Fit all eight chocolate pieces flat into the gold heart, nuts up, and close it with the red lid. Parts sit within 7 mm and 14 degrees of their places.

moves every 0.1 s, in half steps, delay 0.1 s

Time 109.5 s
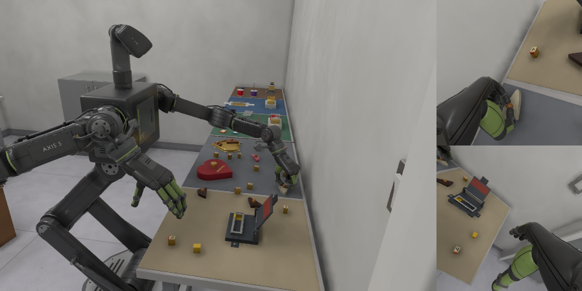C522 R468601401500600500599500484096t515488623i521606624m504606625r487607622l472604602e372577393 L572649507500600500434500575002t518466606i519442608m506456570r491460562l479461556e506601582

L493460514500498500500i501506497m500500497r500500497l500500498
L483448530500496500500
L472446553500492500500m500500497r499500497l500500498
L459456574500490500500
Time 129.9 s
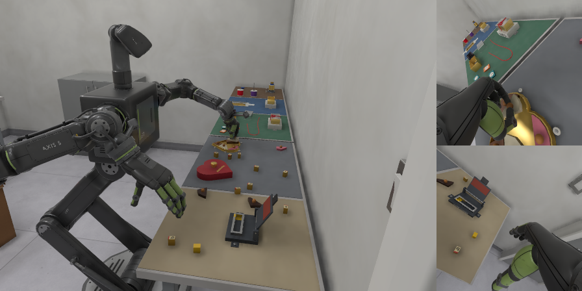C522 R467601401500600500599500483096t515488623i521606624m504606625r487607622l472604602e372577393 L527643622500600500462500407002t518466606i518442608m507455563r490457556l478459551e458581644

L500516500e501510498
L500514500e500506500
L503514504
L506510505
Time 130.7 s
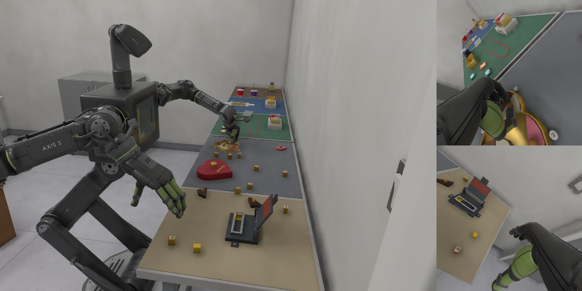C522 R467601401500600500599500484096t515488623i521606624m504606625r487607622l472604602e372577394 L528648622500600500463500407002t518466606i518442608m507455563r490457556l478459551e459582643

hold
hold
hold
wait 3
Lt500497499i501505498
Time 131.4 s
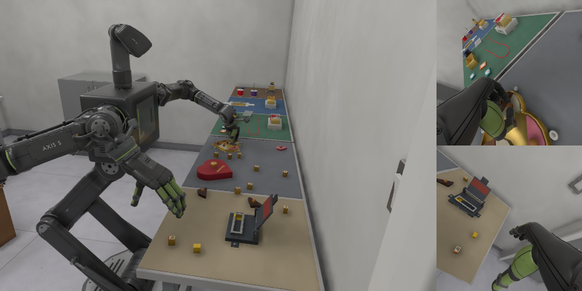C522 R467601401500600500599500483096t515488623i521606624m504606625r487607622l472604602e372577394 L528648623500600500463500407002t518466606i518443608m507455563r490457556l478459551e459582643

L503498499t500499499i500502499
L503496499t500501500i500499500
L500494500t500504501i500497500
L500490500t500506501i499495499
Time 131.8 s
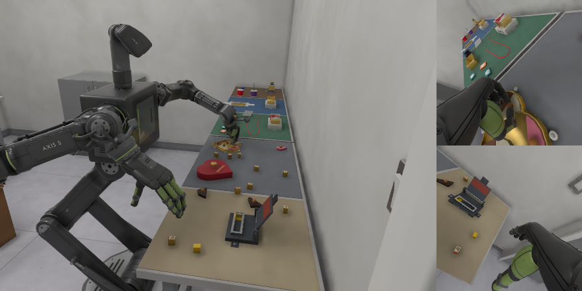C522 R467601401500600500599500484096t515488623i521606624m504606625r487607622l472604602e372577394 L528648622500600500463500407003t518467606i518441608m507455563r490457556l478459551e459582643

L505484498500504500500t500507500i499492499m500501505r500502503l500501502
L521474497500512500500t500502499i499495500m500502507r500501503l501502505
L541470493500520500500m500502507r500502506l500501504
L573478487500534500500m500500506r500501504
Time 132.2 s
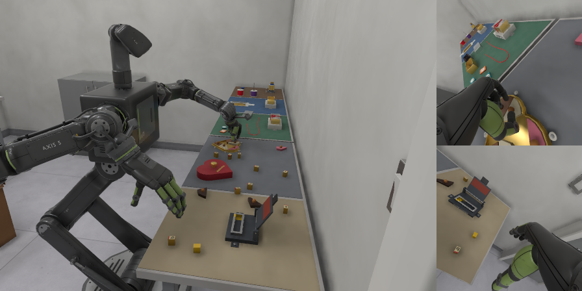C522 R467601401500600500599500484096t515488623i521606624m504606625r487607622l472604602e372577394 L531644622500600500457500410013t518473606i517434608m507456568r490458559l478460554e459582643

L600490482500546500500m500500504l500500502
L619496480500556500500m500500503r500500502
L630498479499564497500r500500502l501500502
L636500477499566497500r500500502e564516460
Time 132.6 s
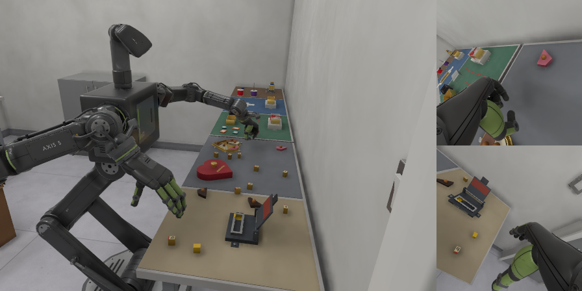C522 R467601401500600500599500484096t515488623i521606624m504606625r487607622l472604602e372577394 L554642618499600500428499431012t518472606i517434608m507457574r490459563l478460557e468585639

L635498479501564498500r500500502l500500502
L619502480502558496500l500500501
L599508484500548496500
L570510490500534496500r500501501l501501501
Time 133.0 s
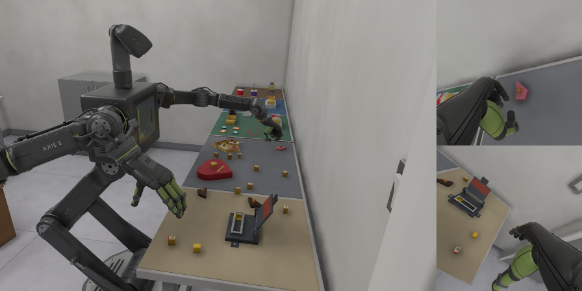C522 R468601401500600500599500483096t515488623i521606624m504606625r487607622l472604602e372577394 L581643614499600500405499470012t518472606i517434608m507457574r490459565l478460559e482589629

L541508493499520497500
L517504497501508498500
L504500500501502498500
hold
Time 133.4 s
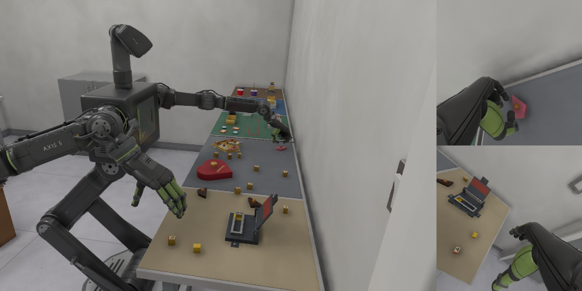C522 R468601401500600500599500484096t515488623i521606624m504606625r487607622l472604602e372577394 L589644613500600500402500483012t518472606i517434608m507457574r490460566l479461560e490591621

hold
L500508496
L500516491
L500518491
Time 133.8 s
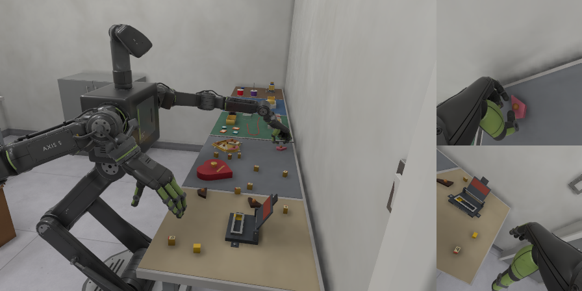C522 R468601401500600500599500484096t515488623i521606624m504606625r487607622l472604602e372577393 L589646612500600500402500483012t518472606i517434608m507457574r490460566l479461560e490591621

L501514494
L500512496
L499510497
hold
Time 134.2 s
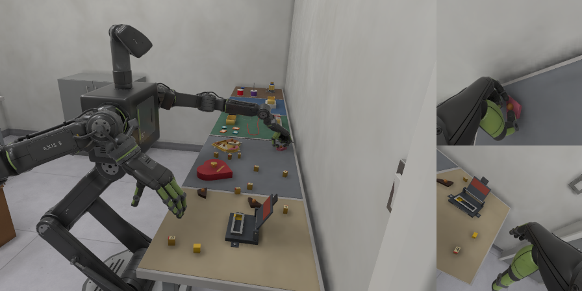C522 R468601401500600500599500484096t515488623i521606624m504606625r487607622l472604602e372577393 L589649611500600500402500483012t518472606i517434608m507457574r490460566l479461560e490593620

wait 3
Lt500495500i501505500
L502500501
Li501505500
Li500505500
